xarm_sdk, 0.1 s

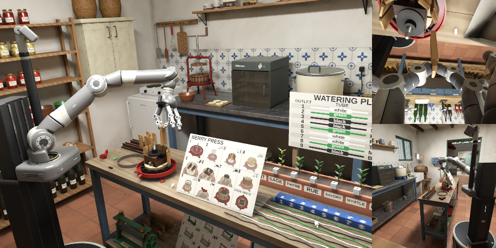R 617 261 291, -14 -43 -89, 93 -38 4, 1, tips 0 -13 175, 30 95 176, 0 11 177, -30 101 174. Base. Camera 1147 -1282 799, -24 92 -30, 97 23 -8
arm.set_servo_cartesian([617.1, 261.1, 290.7, 177.7, 26.9, 66.8])
arm.set_gripper_position(8)
arm.move_thumb(0.0, -13.3, 174.6)
arm.move_index(30.3, 94.9, 175.9)
arm.move_middle(0.0, 11.4, 177.2)
arm.move_ring(-30.3, 100.7, 174.2)
base.move(0.0, 0.0, 0.0)

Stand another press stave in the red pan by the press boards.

arm.set_servo_cartesian([624.3, 244.9, 256.4, 177.5, 27.0, 62.2])
arm.set_gripper_position(0)
arm.move_thumb(0.0, 9.3, 162.5)
arm.move_index(30.3, 95.7, 175.8)
arm.move_middle(0.0, -25.3, 155.1)
arm.move_ring(-30.3, 101.3, 173.9)
